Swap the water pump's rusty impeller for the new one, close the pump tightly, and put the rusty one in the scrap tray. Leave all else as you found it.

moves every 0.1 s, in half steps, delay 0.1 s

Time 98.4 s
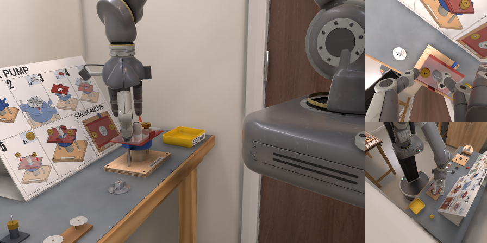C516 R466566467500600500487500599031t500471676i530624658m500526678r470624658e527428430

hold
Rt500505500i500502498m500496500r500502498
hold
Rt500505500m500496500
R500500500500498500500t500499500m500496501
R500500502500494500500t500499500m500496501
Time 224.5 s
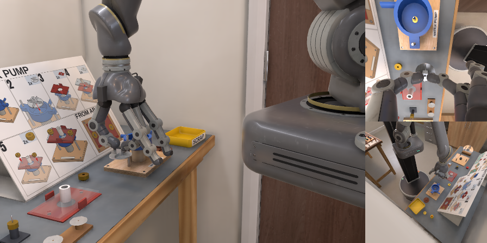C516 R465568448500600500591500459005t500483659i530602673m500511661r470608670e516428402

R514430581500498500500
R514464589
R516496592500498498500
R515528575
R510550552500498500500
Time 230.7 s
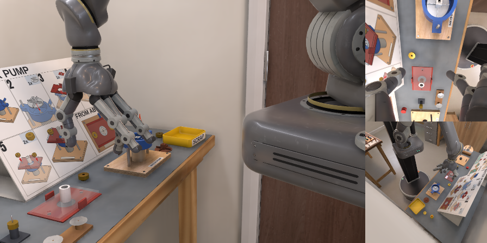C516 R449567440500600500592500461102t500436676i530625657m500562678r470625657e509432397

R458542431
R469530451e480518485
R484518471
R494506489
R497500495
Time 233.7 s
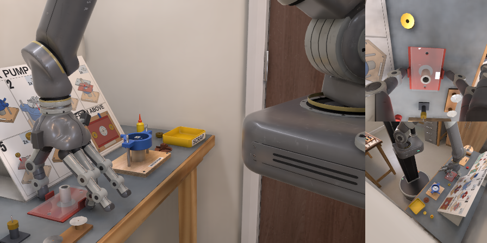C516 R439588423500600500592500461095t500440676i530625657m500559678r470625657e495445389

Rm500495500
Rt500502500m500495500
Rt500503500m500495500
Rt500503500m500495500
Rt500499500m500499500
Rt500504500i500498502m500492500r500497502
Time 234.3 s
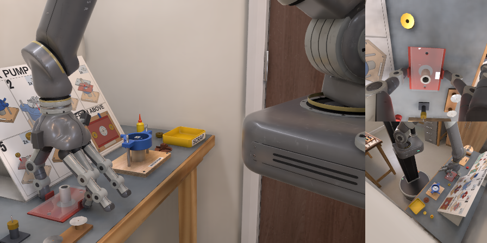C516 R439588423500600500592500461088t500442676i530625657m500553678r470625657e495445389

Rt500509500i500493506m500485499r500493506
Rt500512500i500493506m500481498r500493506
Ri500492506r500492506
R500498500t500514499i500492506m500481497r500492506
R500496500i500492506r500492506
R500490500i500492505r500492505
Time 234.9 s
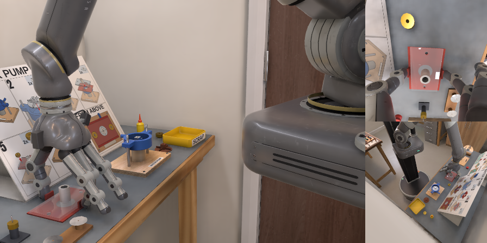C516 R439587423500600500592500461084t500443676i530614666m500551678r470613666e496445389

R502484502i500492505r500492505
R507474509i500492505m500480498r500492505
R511462520i500492505r500492505
R519444535i500492504r500491504
R529430549
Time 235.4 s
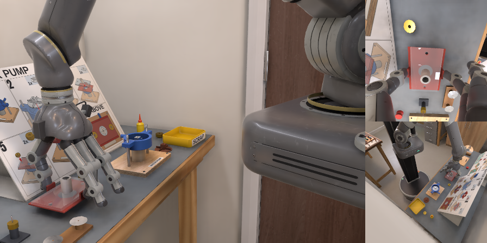C516 R440580426500600500592500461084t500443676i530602673m500551678r470601673e501440390

R537416560
R540412569i500496501r500498501
R543416576
R547426578500500498500
R549444587
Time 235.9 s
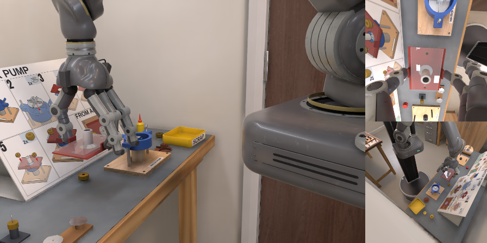C516 R451558445499600500592501462084t500444676i530594676m500552678r470595676e515428397

R554466595
R555486600
R557502600
R550518583
R537532562
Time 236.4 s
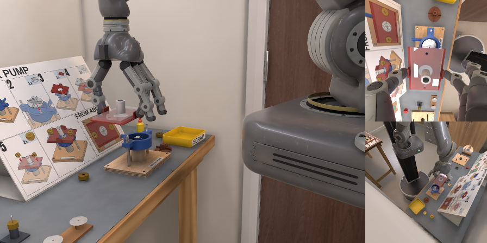C516 R466553471500600500592500462084t500444676i530594676m500551678r470595676e517428408

R520538538
R511538520
R505526507
R502514500
hold
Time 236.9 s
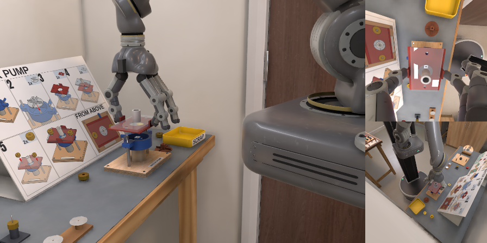C516 R470561478500600500592500462084t500444676i530594676m500551678r470595676e513431413

hold
hold
hold
R500500500500498500500
hold
hold
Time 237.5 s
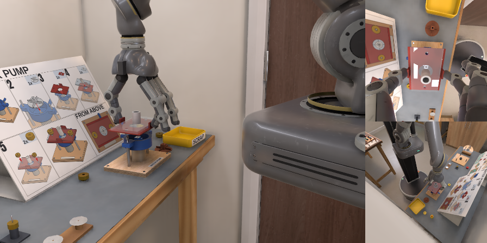C516 R470562478500600500593500462084t500444676i530594676m500551678r470595676e513432413

R500498500
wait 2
R500500500
R502502498500502500500
R502506498
R502508498
R502510498
R502510500
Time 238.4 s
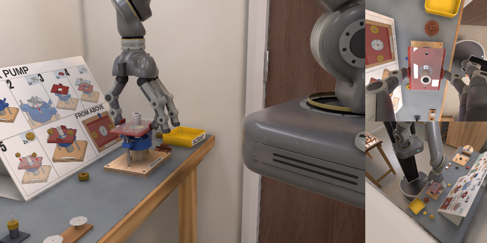C516 R471563478500600500592500462084t500444676i530594676m500551678r470595676e512432413

R500508500
hold
R500500500
hold
hold
R500502500
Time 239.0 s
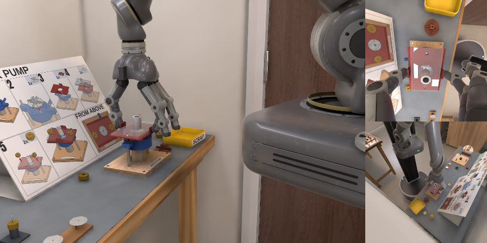C516 R471565478500600500592500462084t500444676i530594676m500551678r470595676e512433414

R500508500
R502512500
R502514500
R500512500
R500510500
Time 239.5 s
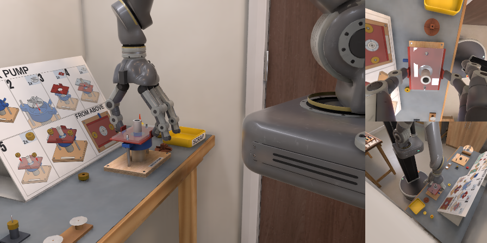C516 R471568478500600500592500462084t500444676i530594676m500551678r470595676e510434414

hold
hold
hold
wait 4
R500502500t500509501i500502500m500482499r500501499
Rt500498504i500509496m500496503r500509496
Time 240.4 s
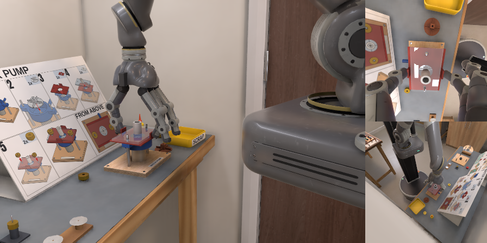C516 R471569478500600500592500462084t500444676i530594676m500551678r470595676e510434415

Rt500481504i500516491m500518504r500520489
Rt500469500i500526484m500530501r500518489
Ri500520487m500534497r500518488
Ri500513490m500522496r500514490
Ri500505495m500512498
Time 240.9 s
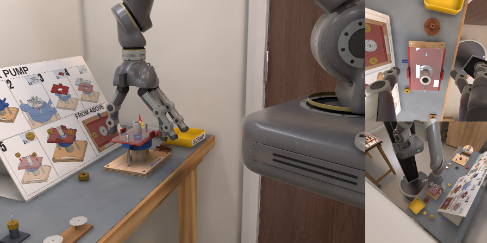C516 R471569478500600500592500462144t500415678i530621660m500582680r470619662e510434415

Rm500505499
Rt500497500i500505496
R500498500t500504499i500504496m500491500
R500496500t500509499i500504496m500488500
R500492500m500489499
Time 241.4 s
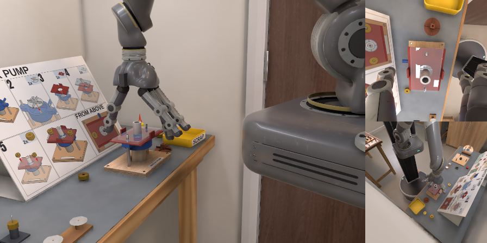C516 R471569478500600500592500462152t500412677i530622660m500588679r470624657e510434415

R500486500t500508498m500490499
R498482500500494500500t500507499m500489500
R496478497500486500500t500506499m500488500
R493476495500470500500t500507500m500488500
R489472490500448500500t500507500m500488500
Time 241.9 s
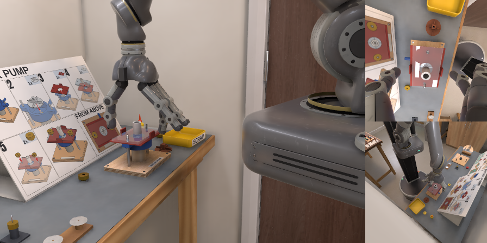C516 R470565477500600500594500466119t500425676i530620661m500568678r470624657e512432414

R486470488500428500500t500508500m500488500
R480468485500414500500t500508500m500488500
R478468482500406500500t500509500m500488500
R476468482500404500500t500509500m500488500
R476468482500404500500t500510500m500488500
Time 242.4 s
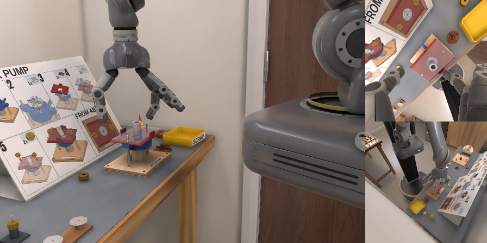C516 R466557474500600501593500536091t500435676i530620661m500550678r470624657e519428415

R478468482498404500500t500510500m500488500
R478468482500404500500t500510500m500488500
R476468482500404500500t500509500m500494500
R476472482500404498500t500511500m500495500
R476476482500404498500t500512500m500496500
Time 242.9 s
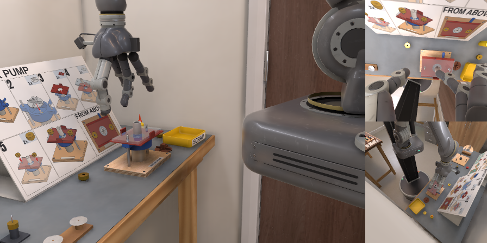C516 R459547468500600501518500598060t500450676i530620661m500533678r470624657e525425417

R476484482498406500500t500512500
R477492480498404500500t500512500
R476498482500404500500t500501499m500497499
R477500480500404500500t500504499i500503497m500492498r500497503
R477502480500404500500t500502500i500505496m500499500r500501500
